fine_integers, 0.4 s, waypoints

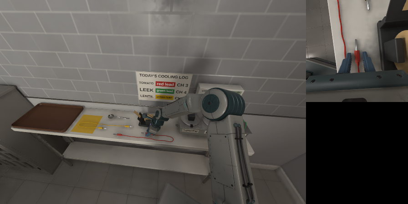R 378 466 841, -16 39 -91, 93 36 -1, 27. Camera -4 194 1538, 65 39 -66, 51 -86 0
37813,46572,84122,-15636,-22712,-3354,2721

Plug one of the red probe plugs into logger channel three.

37782,46578,83591,-15643,-22711,-3371,2721
